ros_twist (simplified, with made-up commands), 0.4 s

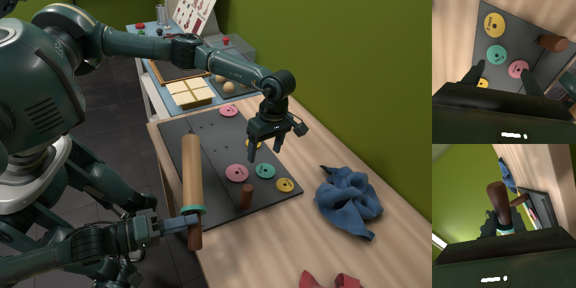R 439 -151 105, 90 43 -9, -21 24 -95, 29. L 599 85 105, -3 -6 -100, -80 -59 5, 77. Base. Camera 530 -461 655, -9 71 -70, 99 13 1

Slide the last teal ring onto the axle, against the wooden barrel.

right_twist: {linear: {x: -0.031, y: -0.020, z: -0.034}, angular: {x: 0.20, y: 0.08, z: 0.00}}
right_gripper: {position: 0.018}
left_twist: {linear: {x: 0.023, y: 0.021, z: -0.015}, angular: {x: 0.10, y: -0.04, z: 0.04}}
left_gripper: {position: 0.077}
cmd_vel: {linear: {x: 0.000, y: 0.000}, angular: {z: 0.000}}
